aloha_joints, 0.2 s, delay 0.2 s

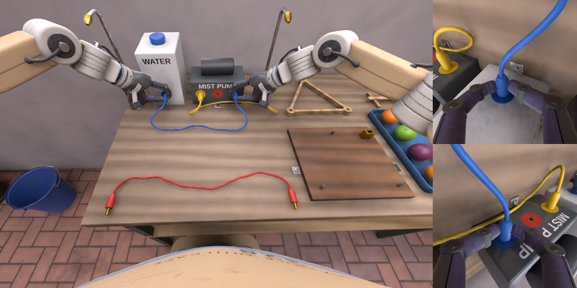R joints 81 25 -77 66 -51 3 44, 590 -93 914, 37 60 -70, -1 76 65, 12, tips 0 -13 144, 0 15 146. L joints 88 30 -86 69 -54 3 44, 592 165 914, 40 -46 -79, 0 87 -50, 12, tips 0 11 144, 0 -17 146. Torso joints 461. Base. Head -2 54. Camera 97 -3 1319, 58 -2 -82, -4 -100 0
[1.534, 0.530, -1.494, 1.202, -0.946, 0.058, 0.774, 0.09, 0.000, 0.011, 0.144, 0.000, -0.017, 0.146, 1.411, 0.439, -1.346, 1.154, -0.885, 0.061, 0.772, 0.09, 0.000, -0.013, 0.144, 0.000, 0.015, 0.146, 0.461, 0.000, 0.000, 0.000, -0.037, 0.950]

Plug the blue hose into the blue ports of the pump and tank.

[1.551, 0.608, -1.472, 1.332, -0.985, 0.050, 0.799, 0.38, 0.000, 0.032, 0.145, 0.000, -0.036, 0.146, 1.431, 0.527, -1.355, 1.320, -0.909, 0.046, 0.832, 0.36, 0.000, -0.032, 0.145, 0.000, 0.033, 0.146, 0.460, 0.000, 0.000, 0.000, -0.036, 0.950]
